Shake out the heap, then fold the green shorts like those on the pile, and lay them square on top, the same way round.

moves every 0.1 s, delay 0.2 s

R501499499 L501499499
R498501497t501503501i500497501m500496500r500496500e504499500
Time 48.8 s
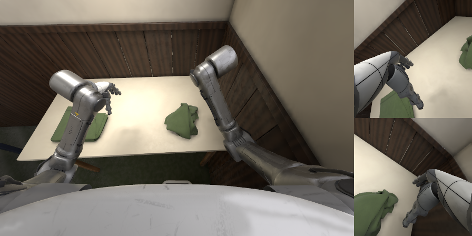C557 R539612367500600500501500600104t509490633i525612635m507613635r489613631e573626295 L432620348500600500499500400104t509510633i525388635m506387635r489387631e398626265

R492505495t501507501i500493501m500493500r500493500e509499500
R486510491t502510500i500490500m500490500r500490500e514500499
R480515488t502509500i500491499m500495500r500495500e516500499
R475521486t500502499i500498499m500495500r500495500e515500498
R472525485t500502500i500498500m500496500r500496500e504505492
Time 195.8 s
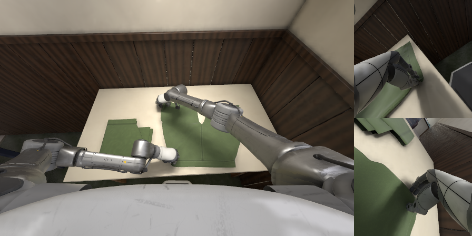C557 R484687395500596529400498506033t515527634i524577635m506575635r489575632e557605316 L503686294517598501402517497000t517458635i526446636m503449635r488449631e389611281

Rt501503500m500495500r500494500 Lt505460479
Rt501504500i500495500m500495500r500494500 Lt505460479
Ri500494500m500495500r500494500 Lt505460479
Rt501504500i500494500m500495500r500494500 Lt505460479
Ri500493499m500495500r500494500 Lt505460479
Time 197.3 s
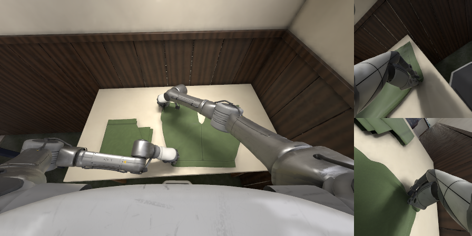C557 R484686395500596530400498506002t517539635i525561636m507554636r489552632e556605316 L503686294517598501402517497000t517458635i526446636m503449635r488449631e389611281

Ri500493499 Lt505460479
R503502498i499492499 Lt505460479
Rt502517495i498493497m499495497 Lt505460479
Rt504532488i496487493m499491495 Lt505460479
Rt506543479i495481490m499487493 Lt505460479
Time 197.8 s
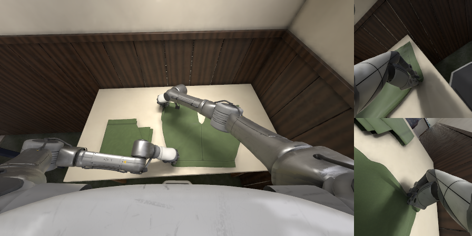C557 R484686396500596530400498506000t516538635i525555636m507553636r489552632e556604316 L503686294517598501402517497000t517458635i526446636m503449635r488449631e389611281

Rt506542479i496481489 Lt505460479
Rt505539479 Lt505460479
Rt505538480m503491494 Lt505460479
Rt505537480r500502500 Lt505460479
Rt505537480 Lt505460479
R501500498t505537480 L500499499t505460479
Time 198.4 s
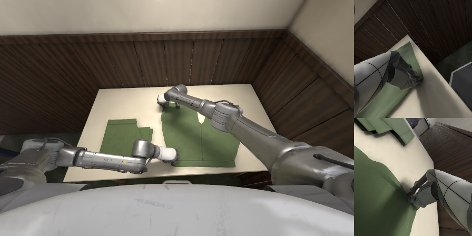C557 R484686396500596529400498506000t518545634i525557636m503551635r489549631e556604316 L503686294517599501402517497000t517458635i526446636m503449635r488449631e389611281

R501495498t505537480 L501496499t505460479
R502489498500500499500t505537480 L501492500500500501500t505460479
R503481498t504532484i496480491m503492495 L502488499t505460479
R504474498t503524490i497485494m503494497e517492507 L503485498500500501500t505460479
R506471498500500499500t502519493i497487495m502495498 L504483498500500502500t505460479
R507469499t502522491i496485494m500493497 L506481499500500503500t505460479
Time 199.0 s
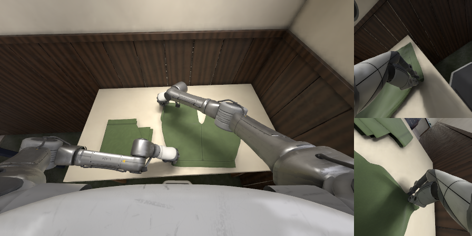C557 R485681395501596529400499506000t518546634i526558636m505552635r489551631e561604316 L503682294516599501401516497000t517458635i526446636m503449635r488449631e389610281

R509470499t503526487i496482492m500491495 L507481499t505460479
R511470499500500499500t504530485i496480491m500490494 L507481499500499502500t505460479
R513470498t504533483i497477490m499489494 L509481499500499502500t505460479
R515470498499501499500t505536480i497475488m498488493 L511482498500500502500t505460479e509496516
R517471499t505536480i494477488 L511483498500500502500t505460479
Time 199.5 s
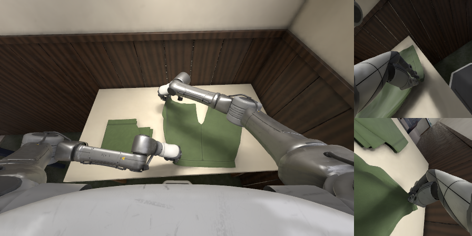C557 R489665395503595530400501506000t518546634i525558636m508552635r489551631e572600319 L506673294512599501401512496000t517458635i526446636m503449635r488449631e389608285

R518473500500500499500t505536480 L512484499500500502500t505460479
R520474499t505536480 L513484499500500502500t505460479
R521475498t505536481i495477489 L514484498500500502500t505460479
R523477498499500499500t505536481 L515486498500500502500t505460479
R524478499t505536481 L515487499500499502500t505460479
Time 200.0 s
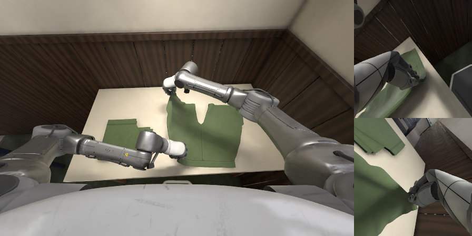C557 R499651394505595530400503507000t518546634i525558636m508553635r489551631e584595321 L512664294509600501400509496000t517458635i526446636m503449635r488449631e395607292

R524479499500501499500t505536480 L516487499500499502500t505460479
R525480499t505536480 L517487498500500502500t505460479
R527481499499500499500t505536480 L517488499500500502500t505460479
R527482499499500499500t505536480 L517489499500500502500t505460479
R527484499t505536480 L518490499500500502500t505460479
